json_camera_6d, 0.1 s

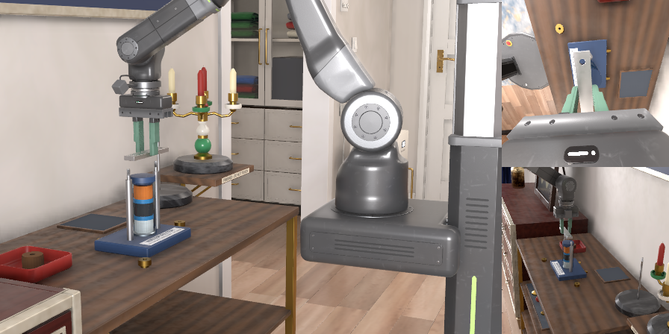R -231 -39 1653, 0 98 18, -91 -7 40, 25. Base. Camera 476, 0 -98 -18
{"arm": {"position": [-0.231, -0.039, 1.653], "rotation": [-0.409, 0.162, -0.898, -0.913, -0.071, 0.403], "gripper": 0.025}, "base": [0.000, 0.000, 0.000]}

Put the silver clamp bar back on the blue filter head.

{"arm": {"position": [-0.243, -0.032, 1.660], "rotation": [-0.409, 0.161, -0.898, -0.912, -0.075, 0.402], "gripper": 0.001}, "base": [0.000, 0.000, 0.000]}
